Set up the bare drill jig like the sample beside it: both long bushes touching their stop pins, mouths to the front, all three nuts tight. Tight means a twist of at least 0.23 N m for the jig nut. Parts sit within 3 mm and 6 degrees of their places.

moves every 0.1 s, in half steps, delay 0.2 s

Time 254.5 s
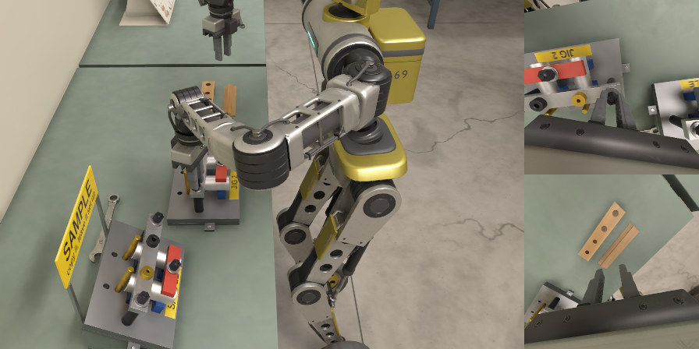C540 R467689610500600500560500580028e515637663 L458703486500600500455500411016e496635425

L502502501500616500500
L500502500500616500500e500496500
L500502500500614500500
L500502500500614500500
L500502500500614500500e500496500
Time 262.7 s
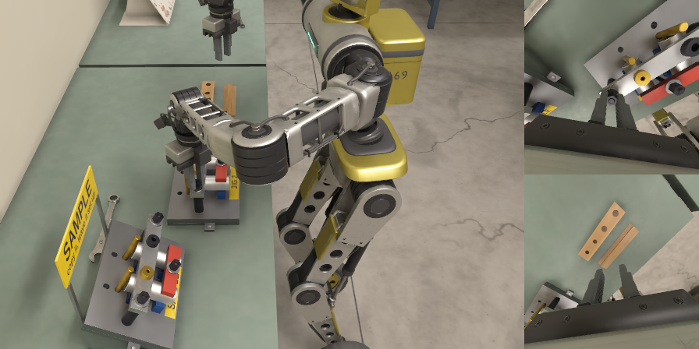C540 R467689610500600500560500580028e515637663 L458704486500600500572500569016e495633426

hold
hold
L500500500500474500500
L500500500500428500500
L500500500500396500500e500498500
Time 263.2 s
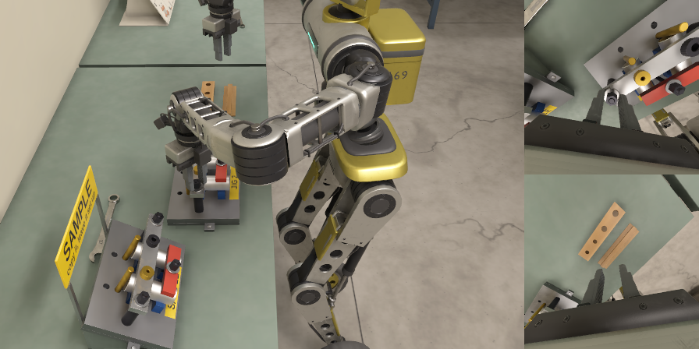C540 R467689610500600500560500580028e515637663 L458704486500600500570500571025e495633426

L500502500500388500500
L500500500500386500500
L501500498500386500500e499500502
L500500500500386500500
L500500500500386500500
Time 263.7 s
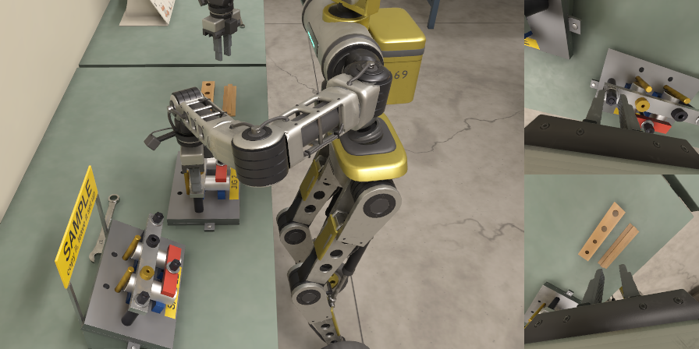C540 R467689610500600500560500580028e515637663 L458704486500600500479500598025e496634426

Re500502500 L500500500500386500500e500500500
L500500500500386500500
L500500500500386500500
L500500500500386500500e499500502
L502500501500386500500
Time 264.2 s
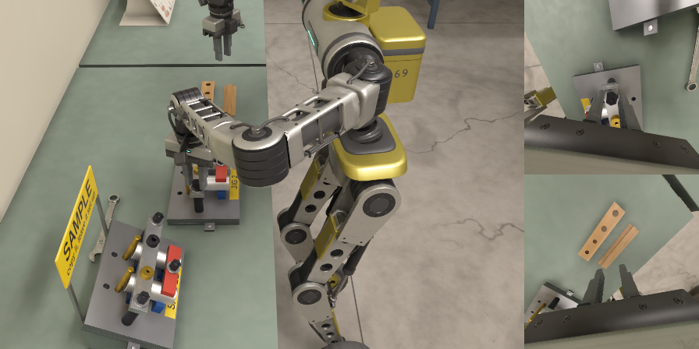C540 R467689610500600500560500580028e515636663 L458704486500600500404500527025e496634425

L502500501500388500500
L500500500500388500500e499500502
L498500499500386500500
L500500500500386500500
L500500500501386498500e499504502
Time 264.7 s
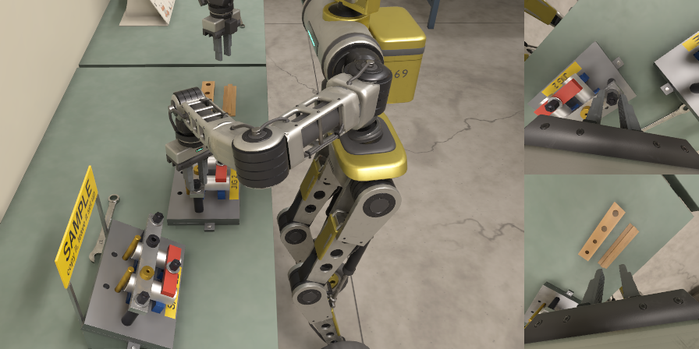C540 R467689610500600500560500580028e515637663 L458704486499600500431499427025e496635425

L500500500500386500500
L500500500500386500500
Re500502500 L500500500500386500500e500500500
L500500500500386500500
L500500500500386500500
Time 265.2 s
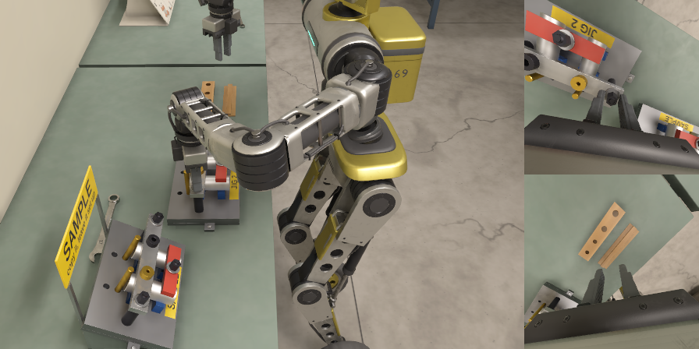C540 R467689610500600500560500580028e515637663 L459704486500600500533500406025e496636425

L500500500500386500500e499502497
L500500500500412500475
L500500500500460500500
L500500500500490500500
hold
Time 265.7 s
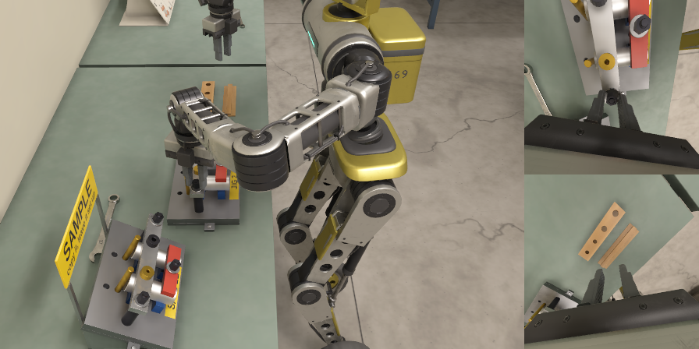C540 R467689610500600500560500580028e515637663 L459704486501600500596499471016e496636425

hold
hold
L500500500500550500500
L500500500500598500500e498496499
L500500500500612500500
L500500500500612500500
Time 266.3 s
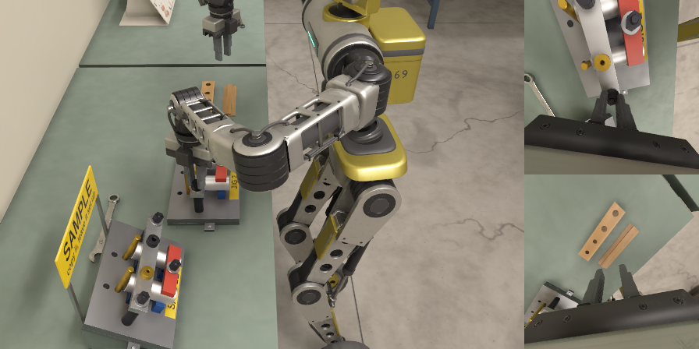C540 R467689610500600500560500580028e515637663 L459704486500600500585500448016e496636425

L500500500500614500500e502492501
L500500500500614500500
L500500500500614500500
L500500500500614500500
L500500500500614500500e498492503
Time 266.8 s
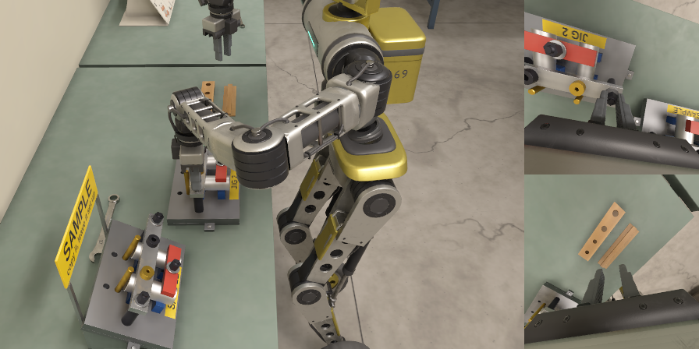C540 R467689610500600500560500580028e515637663 L459704486500600500494500400016e496635425

L500500500500614500500
L500500500500614500500
L500500500500614500500
L500500500500614500500e499496502
L500500500500614500500
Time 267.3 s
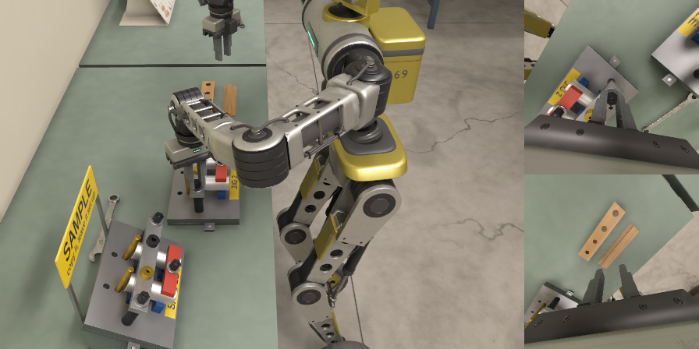C540 R467689610500600500560500580028e515637663 L459704486500600500409500459016e496635425

L500500500500614500500
L500500500500614500500
L500500500500612500500e499496502
L500500500500612500500
L500500500500614500500
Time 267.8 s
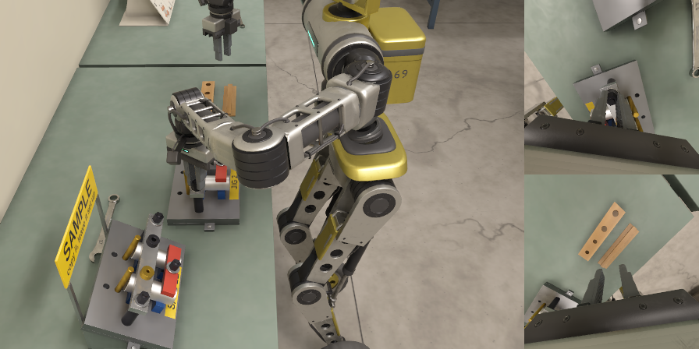C540 R467689610500600500560500580028e515637663 L458704486500600500422500562016e496635425

L500500500500614500500e499494502
L500500500500614500500
L500500500500614500500
L500500500500614500500e500496500
Re500494500 L500500500500606500500
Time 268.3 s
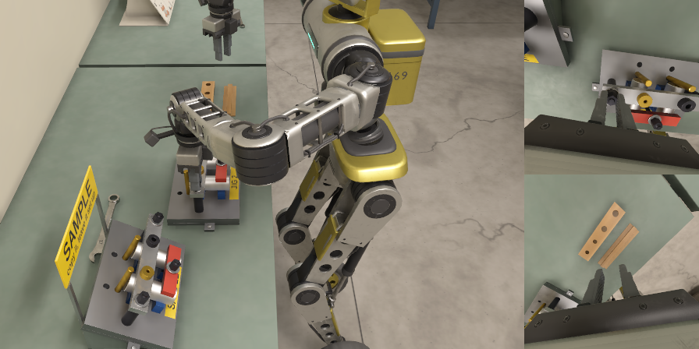C540 R467689610499600500560500580028e515638663 L458704486500600500519500598016e496634426

L500500500500566500500
hold
hold
L500500500500500500500
L500500500500500500514
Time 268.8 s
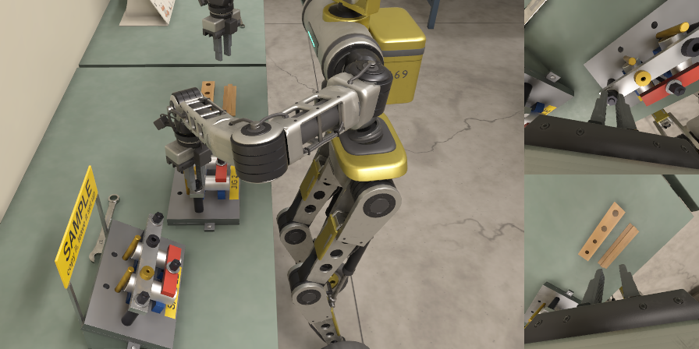C540 R467689610500600500560500580028e515637663 L458704486500600500572500569016e495632426

L500500500500500500509
L500500500500492500500
L500500500500452500500
L500500500500408500500
L500500500500390500500
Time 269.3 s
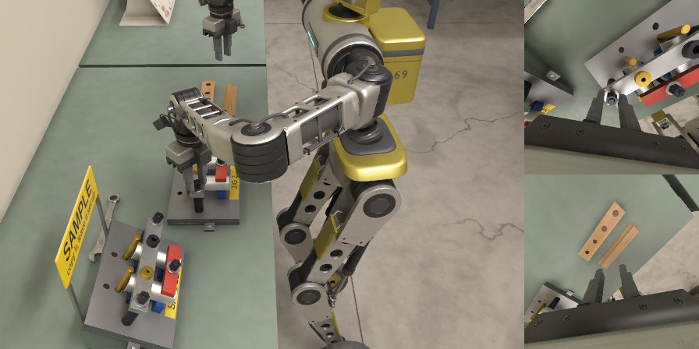C540 R467689610500600500560500580028e515637663 L458704486500600500567500574025e495633426

L500500500500386500500
L500502500500386500500e499500502
L500500500500386500500
L500500500500386500500
L501500498498386499500
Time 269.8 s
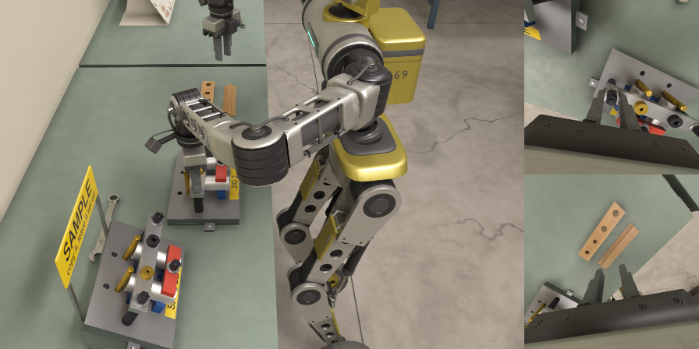C540 R467689610500600500560500580028e515637663 L458704486500600500469500595025e496634426

L500500500498386499500e497500501
Re500498500 L499500502500388500500
L500502500500388500500e499498502
L501500498500386500500
L500498500499386502500
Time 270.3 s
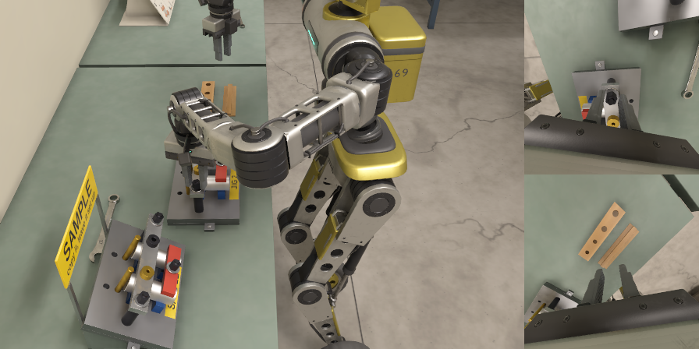C540 R467689610500600500560500580028e515636663 L459704486500600500401500517025e496635425

L502500501500386500500e499502502
L500500500500386500500
L500500500500386500500
L500500500500386500500e503500499
L500500500500386500500
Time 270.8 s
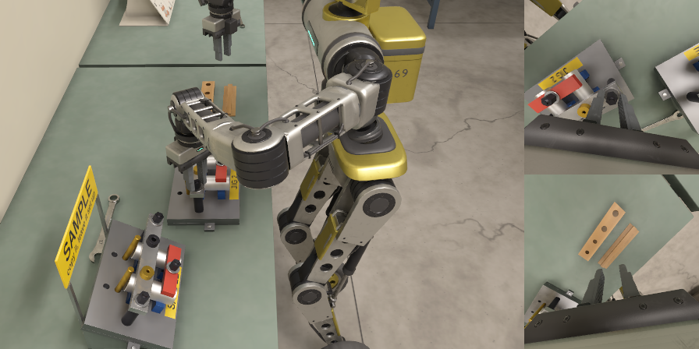C540 R467689610500600500560500580028e515636663 L459704486500600500440500420025e496635425

L500500500500386500500
L500500500500386500500e499502502
L500500500500386500500
L500500500500386500500
L500500500500386500500e499502497
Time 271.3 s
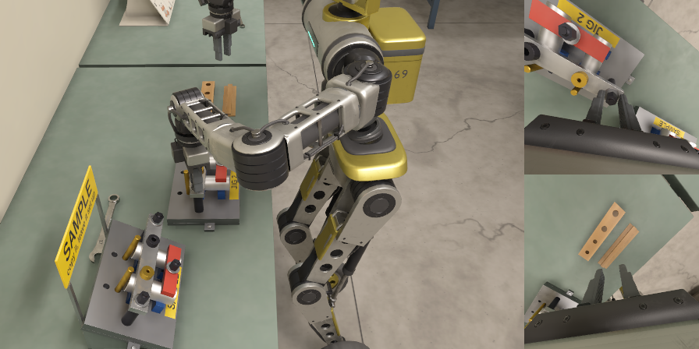C540 R467688610500600500560500580028e515637663 L459704486500600500544500410025e496636425

L500500500500394500475
L500500500500436500500
L500500500500478500500
hold
hold
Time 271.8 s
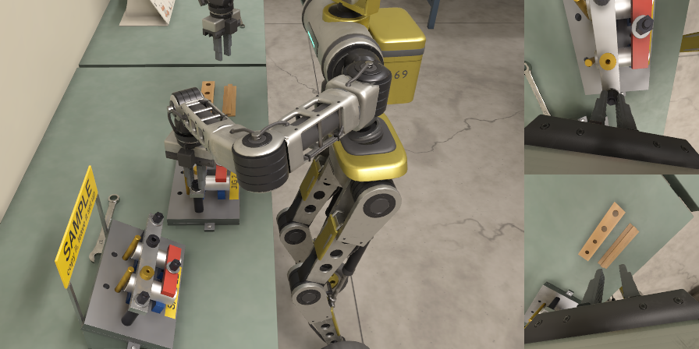C540 R467689610500600500560500580028e515637663 L459704486500600500596500472016e496637425

hold
L500500500500550500500e498496499
L500500500500598500500
L500500500500612500500e500496500
L500500500500612500500
L500500500500614500500e502496501
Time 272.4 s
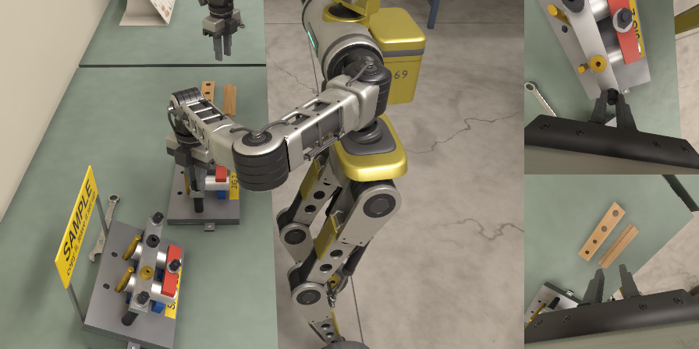C540 R467689610500600500560500580028e515637663 L459704486500600500580500439016e496636425

L500500500500614500500
L500500500500614500500e499496502
L500500500500614500500
L500500500500614500500
Re500502500 L500500500501614498500e499494502
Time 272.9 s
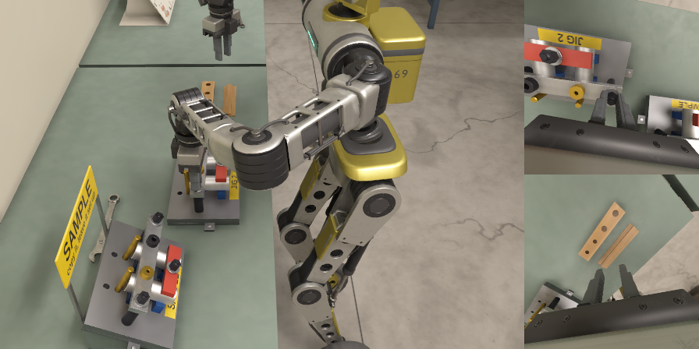C540 R467689610500600500560500580028e515637663 L459704486500600500484500401016e496635425

L500500500501614498500
L500500500500614500500
L500500500500614500500
L500500500500614500500e499494502
L500500500500614500500
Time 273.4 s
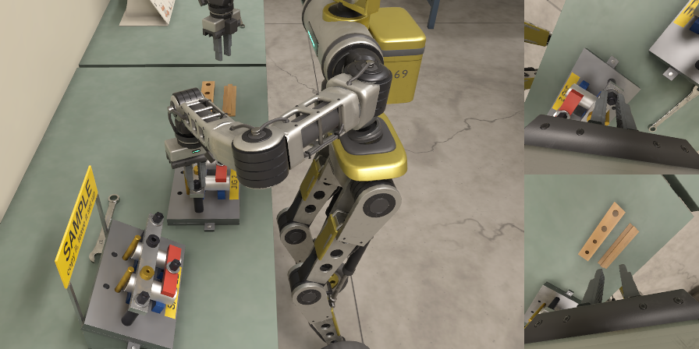C540 R467689610500600500560500580028e515637663 L459704486500600500405500469016e496635425

L500500500500614500500
L500500500500614500500e499496502
L500500500500614500500
L500500500500614500500
L500500500500614500500e500496500
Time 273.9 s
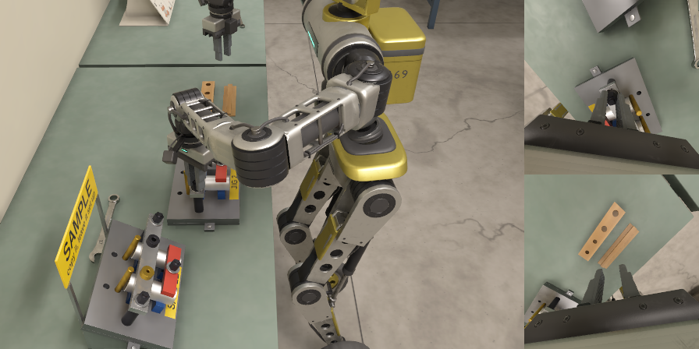C540 R467689610500600500560500580028e515637663 L458704486500600500429500570016e496634426

L500500500500614500500
L500500500500614500500
L500500500500614500500e500496500
L500500500500606500500
L500500500500564500500
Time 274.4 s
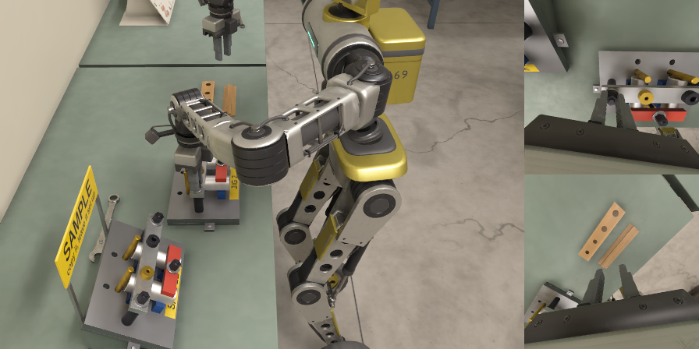C540 R467689610500600500560500580028e515637663 L458704486500600500530500595016e496634426

L500500500500522500500
hold
hold
L500500500500500500515
L500500500500500500509
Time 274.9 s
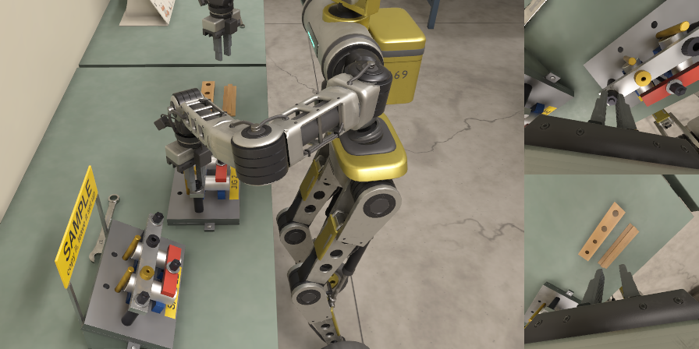C540 R467689610500600500560500580028e515637663 L458704486500600500573500569016e495633426

L500500500500490500500
L500500500500450500500
L500500500500408500500e500500500
L500500500500390500500
L500500500500388500500
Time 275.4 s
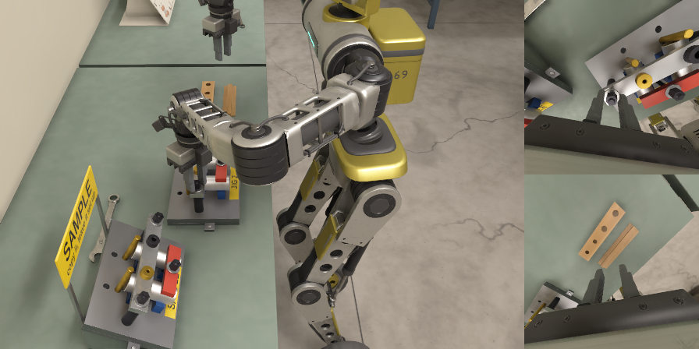C540 R467689610500600500560500580028e515637663 L458704486500600500560500580025e495634426

L500502500500386500500e500498500
L500500500500386500500
L500498500500386500500
L500500500500386500500
L500502500500386500500e500500500
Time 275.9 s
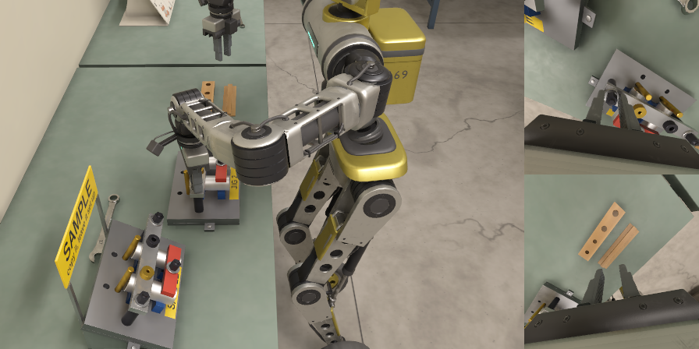C540 R467689610500600500560500580028e515637663 L458704486500600500459500591025e496634426

L500500500500386500500
L500498500500386500500
L501500498500386500500e500500500
L500500500500388500500
L500500500500388500500
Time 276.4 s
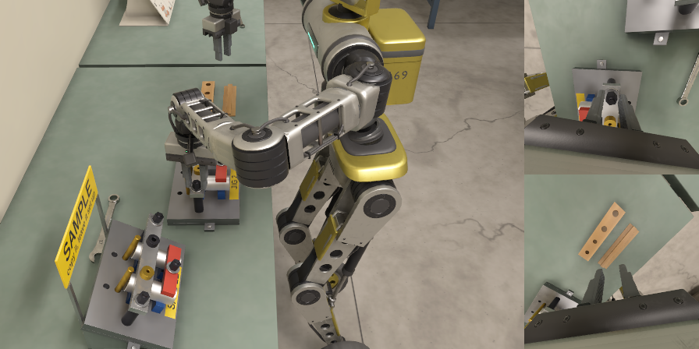C540 R467689610500600500560500580028e515637663 L458704486500600500400500505025e496635425

L500502500501386498500e499502502
L500500500501386498500
L500500500500386500500
L502500501500386500500e500504500
L500500500500386500500
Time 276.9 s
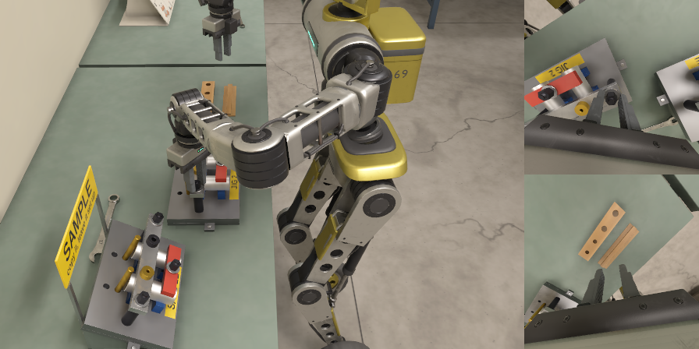C540 R467689610500600500560500580028e515637663 L458704486500600500449500414025e496635425

L500500500500386500500e498502499
L500500500500386500500
L500500500500386500500e498502499
L500500500500386500500
L500500500500394500475
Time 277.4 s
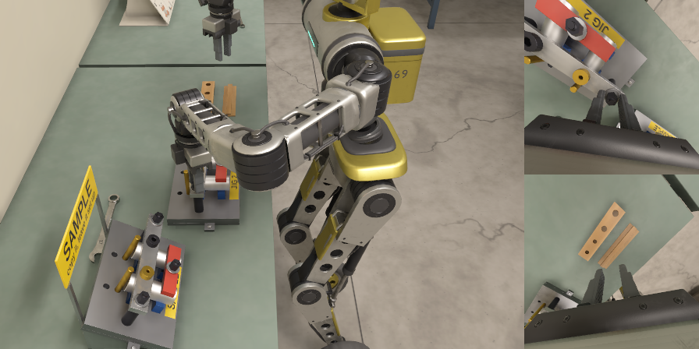C540 R467689610500600500560500580028e515637663 L459704486500600500553500415025e496636425

L500500500500434500500
hold
hold
hold
hold
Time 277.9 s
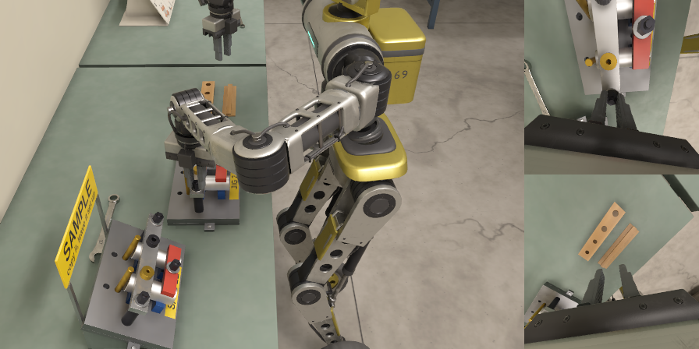C540 R467689610500600500560500580028e515637663 L459704486500600500596500472016e496637425

L500500500500548500500e497492501
L500500500500594500500
L500500500500610500500
L500500500500610500500e497496501
L500500500500610500500
L500500500500612500500
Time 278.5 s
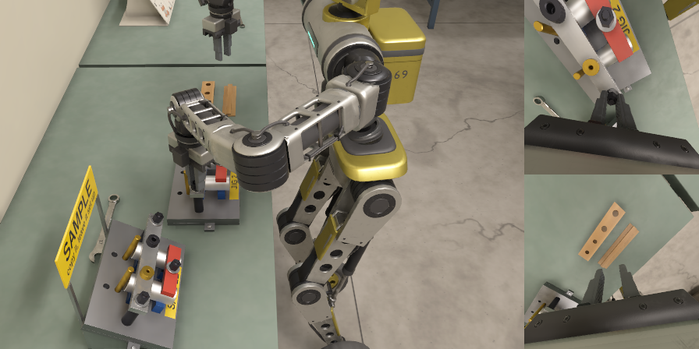C540 R467689610500600500560500580028e515637663 L459704486500600500566500425016e496637425

L500500500500612500500e500494500
L500500500500612500500
L500500500500612500500
L500500500500610500500
Re500502500 L500500500500610500500e500494500
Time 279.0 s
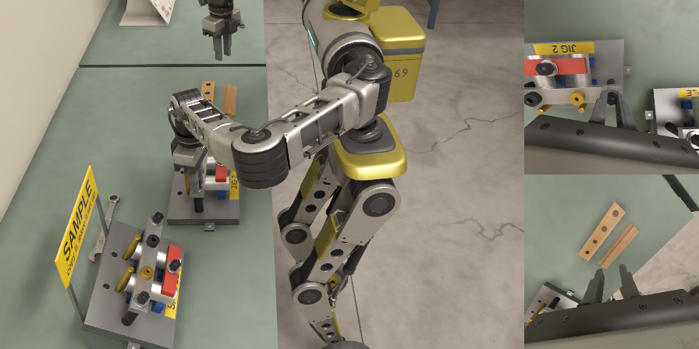C540 R467689610500600500560500580028e515636663 L459704486500600500466500406016e496635425

L500500500500612500500
L500500500500612500500
L500500500500612500500
Re500502500 L500500500500612500500e499494502
L500500500500610500500
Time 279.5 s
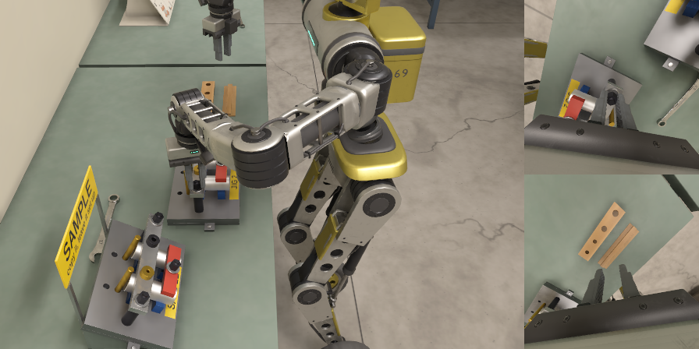C540 R467689610500600500560500580028e515636663 L458704486500600500401500485016e496635425

L500500500500610500500
L500500500500612500500e499496502
L500500500500612500500
L500500500500608500500
L500500500500592500500
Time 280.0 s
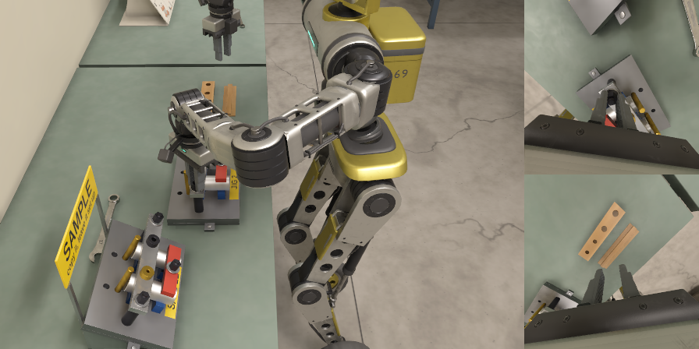C540 R467689610500600500560500580028e515637663 L458704486500600500439500579016e496634426

L500500500500574500500
L500500500500544500500e499494502
hold
hold
hold
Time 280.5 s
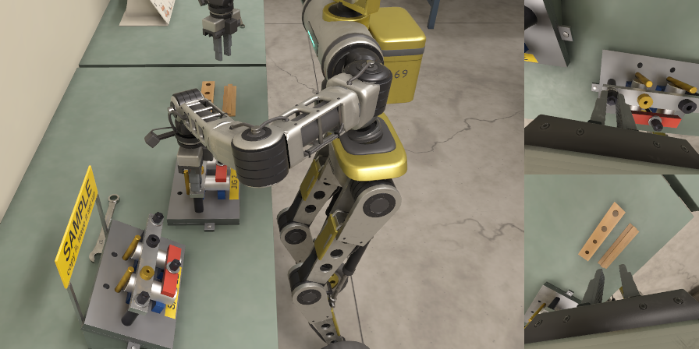C540 R467689610500600500560500580028e515637663 L458705486500600500508500600017e496634426

L500500500500502500515
L500500500500502500511
hold
hold
hold
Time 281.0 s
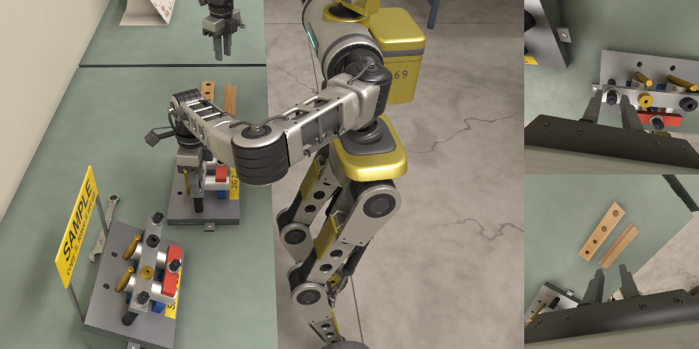C540 R467689610500600500560500580028e515637663 L458705486500600500510500600028e495634426

hold
L500474500
L500446500500500500522
L501428498
L505422491
L512428468
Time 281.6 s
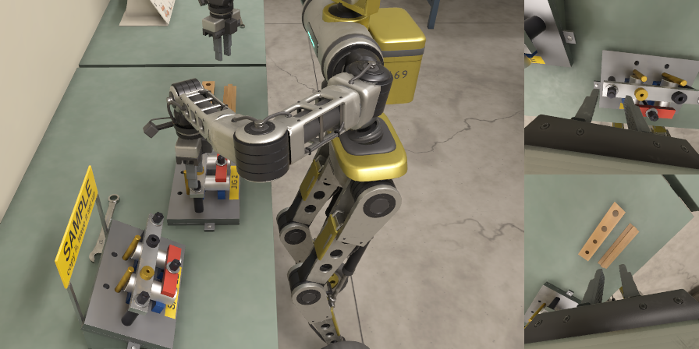C540 R467689610500600500560500580028e515637663 L459697486500600500510500599050e496631425

L519442444
L526456429e563484461
L528468426
L524476437
L517482452
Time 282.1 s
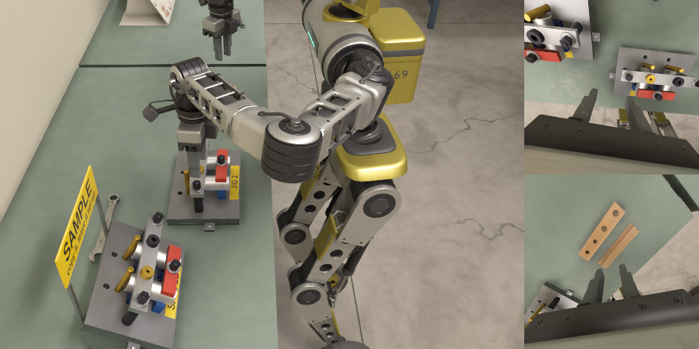C540 R467689610500600500560500580028e515637663 L463680472499600500510500599050e507625418

L508492475
hold
L500500500
hold
hold
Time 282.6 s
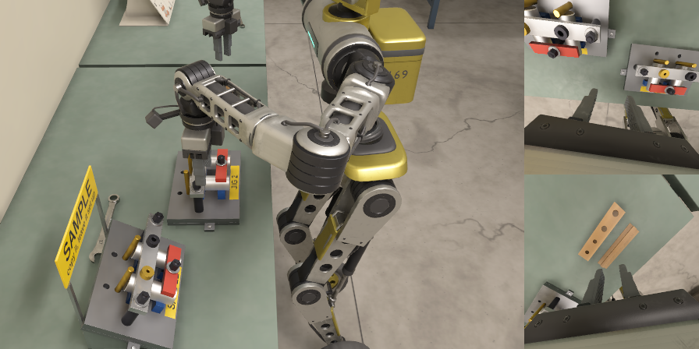C540 R467689610500600500560500580028e515637663 L466677464500600500510500599050e517626413

hold
hold
hold
hold
hold
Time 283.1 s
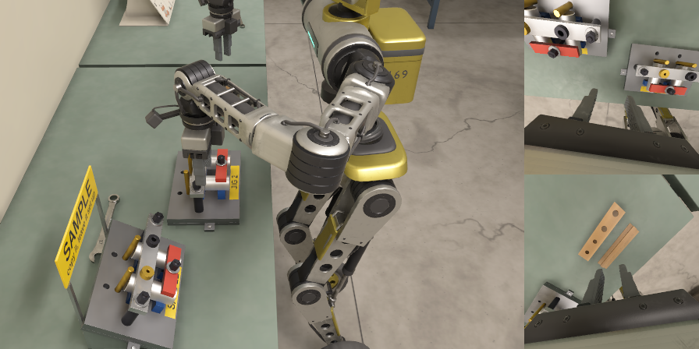C540 R467689610500600500560500580028e515637663 L466677464500600500510500599050e517626413

done
